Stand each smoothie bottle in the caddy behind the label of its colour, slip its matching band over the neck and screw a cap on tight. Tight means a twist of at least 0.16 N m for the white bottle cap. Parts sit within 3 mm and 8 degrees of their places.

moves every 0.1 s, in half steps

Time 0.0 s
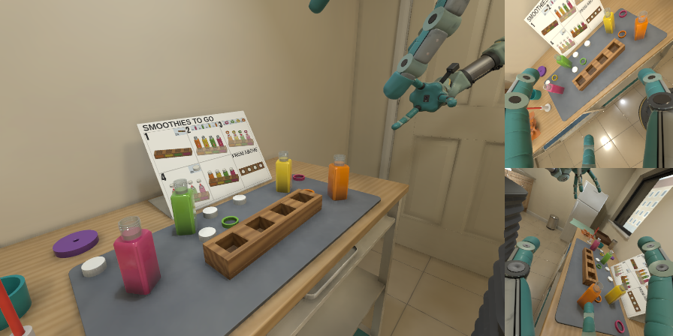C518 R614512421423508437437498577142t500418647i571541647m429541647e714466440 L538487324464574557587503550142t500582647i571459647m429459647e528479240

R502498498 L502498498t500499500i499501500m501501500
L488494499t500491500i492505500m508505500
L470486502t500488500i490506500m510506500
L436482507498496498500t500489500i490505500m510505500
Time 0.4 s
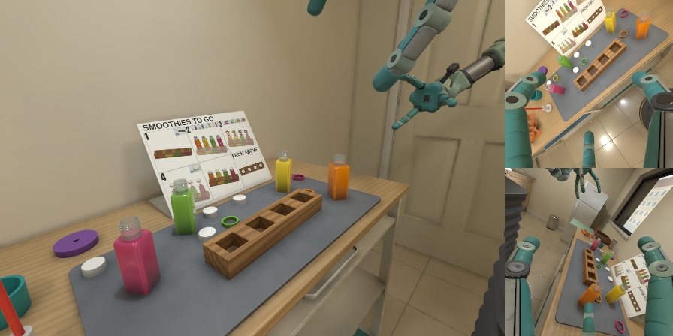C518 R614512421423508437437499577142t500418647i571541647m429541647e714466440 L536486325465574557587503550131t500574647i564463647m436463647e528480239

L407484513496494496500t500492500i491505500m510505500
L383490518494488494500t500494500i490505500m510505500
L375496519492484494500t500495500i490506500m509506500
L371504519490480491500t500495500i491506500m509506500
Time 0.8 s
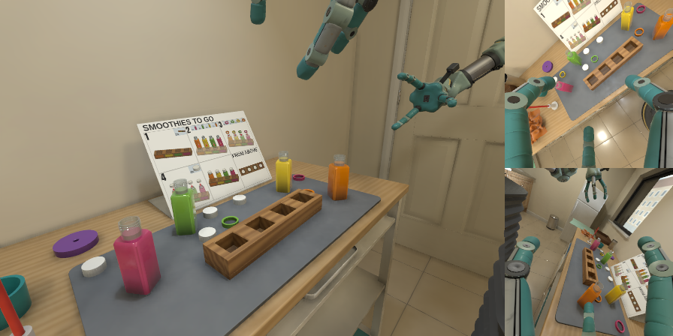C518 R614512421423508437437499577142t500418647i571541647m429541647e714466440 L514485328464578551583502556105t500564647i551470647m449470647e527480241

L373508517490478491500t500493500i490506500m510506500
R502496498 L375516517490478491500t500492500i490506500m510506500
L377524517490478493500t500491500i490506500m510506500
L381538518490478493500t500492500i490506500m510506500
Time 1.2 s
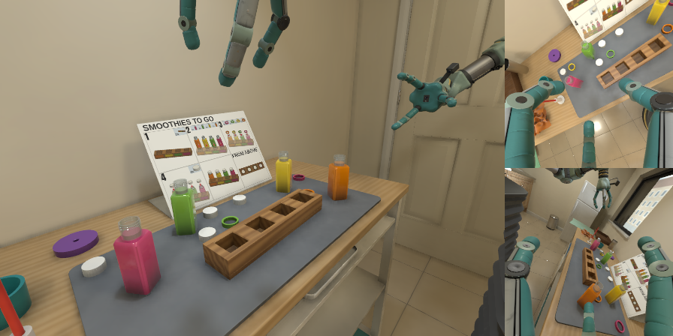C518 R614512421423508437437498577142t500418647i571541647m429541647e714466440 L492488332463583542575501566080t500554647i539478647m461477647e524479249

L385552518490476495500t500492500i489506500m511506500
L397570517490478495500t500492500i494503500m506503500
L411586515490478497500t500489500i495503500m505503500
L435596511492482498500t500488500i497502500m503502500e490546540
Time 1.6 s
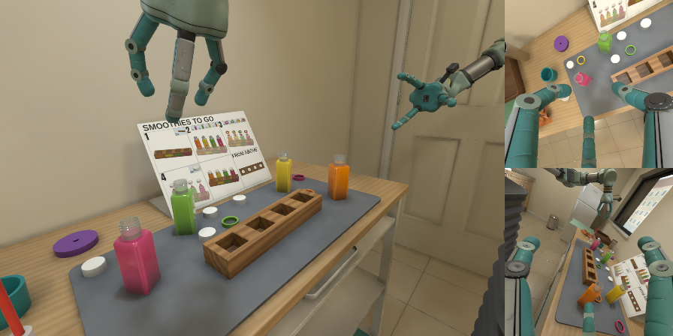C518 R614512421423508437437499577142t500418647i571541647m429541647e714466440 L475499334462587532567502574063t500545647i532482647m468482647e522481257

L458598508496488500500t500498499i497501499m503501499
L478584503498492500500t500491498i487508496m513508496
L492560502t500495500i499500500m501500500
L498534500t500490498i490506497m510506497
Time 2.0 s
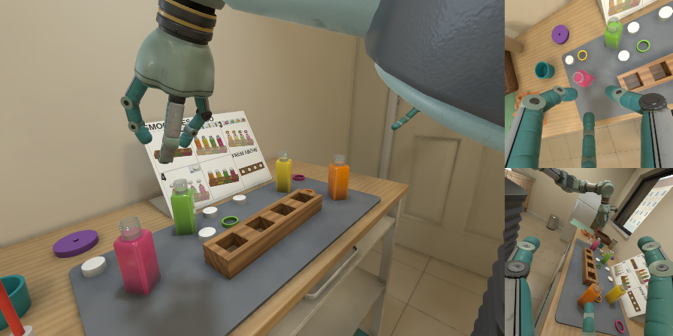C518 R614512421423508437437498577142t500418647i571541647m429541647e714466440 L469516335460588528562503578044t500534646i525486646m475486645e522489260

L502514498t500499501i505497502m495497502
Li505497501m495497501
hold
hold
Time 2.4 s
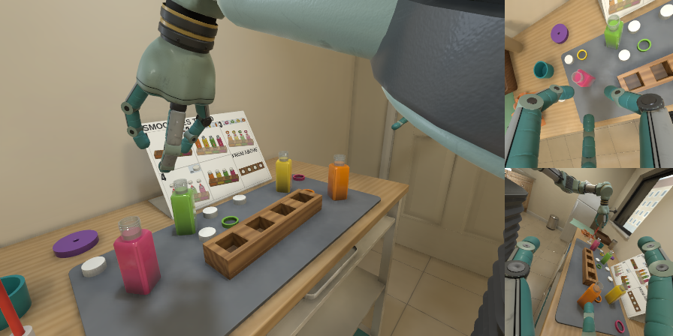C518 R614512421423508437437498577142t500418647i571541647m429541647e714466440 L469517335460587528562504578050t500533647i529483646m471483646e522490259

hold
hold
hold
L504494498
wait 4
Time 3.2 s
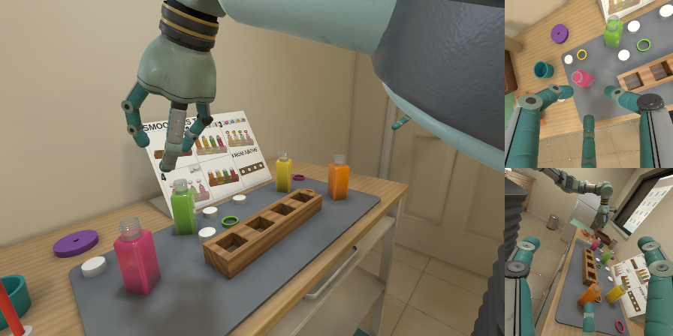C518 R614512421423508437437499577142t500418647i571541647m429541647e714466440 L469517335460587528562504578051t500533647i529483646m471483646e522490259

Le500486498
Le500474494
Re490498503 Le500462492
Le502458494
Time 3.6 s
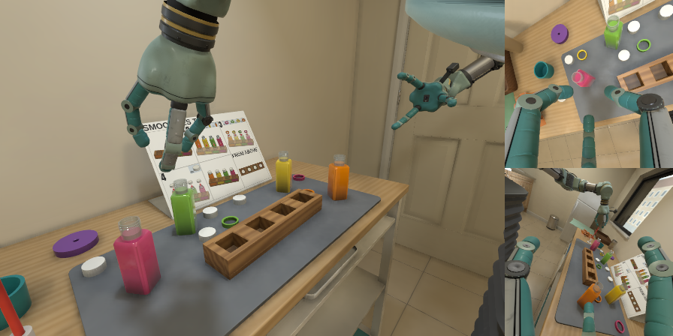C518 R614512421423508437436498577142t500418647i571541647m429541647e714466440 L469517335460587528562504578051t500533647i529483646m471483646e522486258

Le502458494
Le502456498
Le502460500
Le504458498
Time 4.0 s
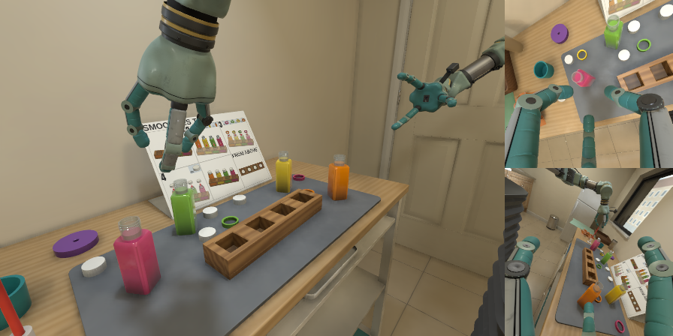C518 R614512421423508437437499577142t500418647i571541647m429541647e714466440 L469517335460587527562504578051t500533647i529483646m471483646e522479256

Le504458500
Le506456500
Le506458504
L502498498e506458506
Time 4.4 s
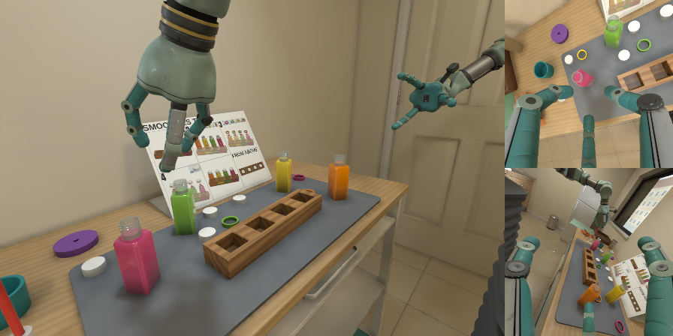C518 R614512421423508437437499577142t500418647i571541647m429541647e714466440 L469517335460587528562504578051t500533647i529483646m471483646e524471255

Le505458510
Le508458508
hold
hold
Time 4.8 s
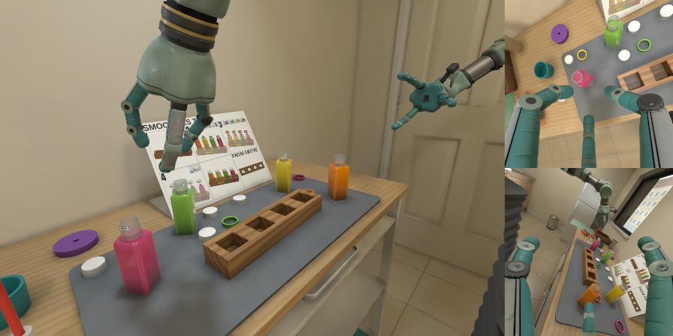C518 R614512421423508437437499577142t500418647i571541647m429541647e714466440 L469517335460587528562504578051t500533647i529483646m471483646e525464256

hold
hold
B503496500
B510488500
B520476500
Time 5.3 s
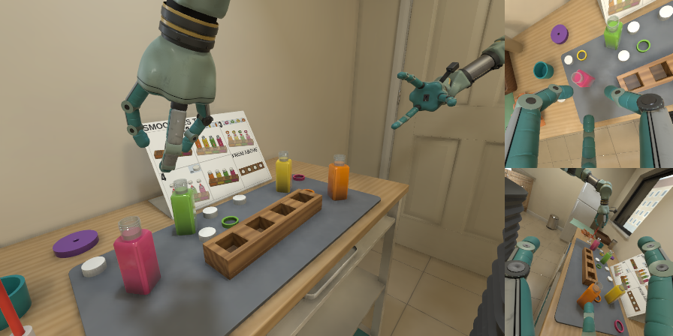C518 R614512421423509437437498577142t500418647i571541647m429541647e714466442 L469517336460587528562503578051t500533647i529483646m471483646e525464258

B528465500
B535457500
B540452500
B542449500
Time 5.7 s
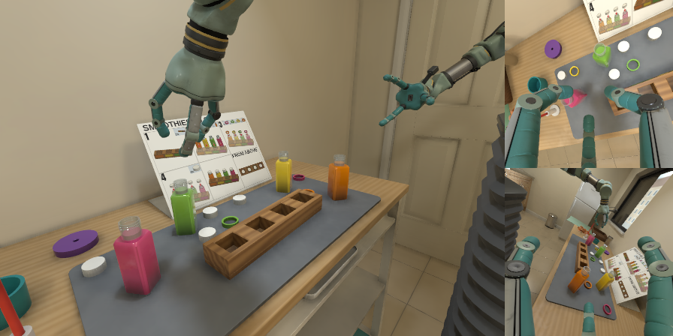C518 R615513444423508437437499577142t500418647i571541647m429541647e714466463 L470517359460587528562504578051t500533647i529483646m471483646e526464280

B540450500
B536455500
B531463500
B523472500
